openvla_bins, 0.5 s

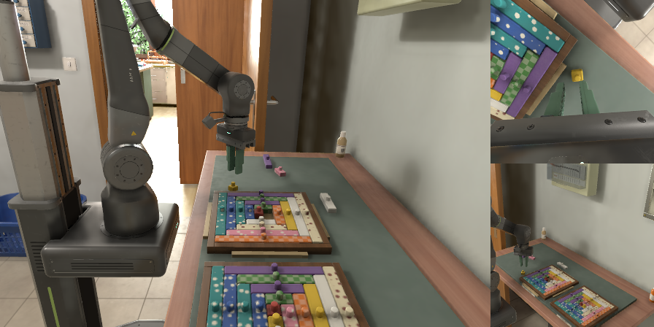R -29 12 897, -3 93 36, -69 -28 67, 22. Base. Camera 427, 4 -93 -36

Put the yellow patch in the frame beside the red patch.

125 130 135 128 120 126 51 128 128 128
